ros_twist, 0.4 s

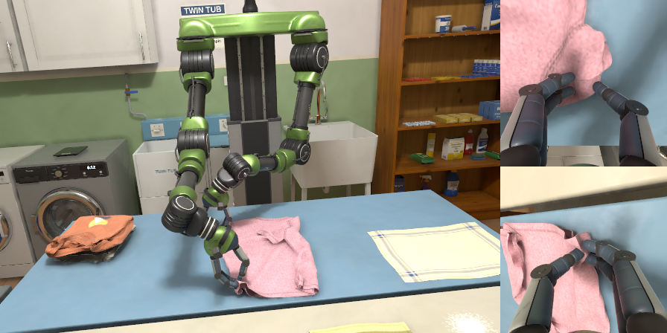R 734 -139 884, 18 29 -94, 3 -96 -29, 0, tips 0 -7 144, 12 7 146, -12 7 146. L 410 -200 877, 0 -10 -99, 13 -99 10, 26, tips 0 22 145, 12 -21 147, -12 -21 147. Base. Camera 1541 -138 1458, -95 6 -31, 8 99 -6

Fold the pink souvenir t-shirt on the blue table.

right_twist: {linear: {x: 0.000, y: 0.000, z: 0.000}, angular: {x: 0.00, y: 0.00, z: 0.00}}
right_gripper: {position: 0.000}
right_thumb: {thumb_x: 0.000, thumb_y: 0.000, thumb_z: 0.000}
right_index: {index_x: 0.000, index_y: 0.000, index_z: 0.000}
right_middle: {middle_x: 0.000, middle_y: 0.000, middle_z: 0.000}
left_twist: {linear: {x: 0.000, y: -0.001, z: -0.011}, angular: {x: 0.00, y: 0.00, z: 0.00}}
left_gripper: {position: 0.026}
left_thumb: {thumb_x: 0.000, thumb_y: 0.000, thumb_z: 0.000}
left_index: {index_x: 0.000, index_y: 0.000, index_z: 0.000}
left_middle: {middle_x: 0.000, middle_y: 0.000, middle_z: 0.000}
cmd_vel: {linear: {x: 0.000, y: 0.000}, angular: {z: 0.000}}
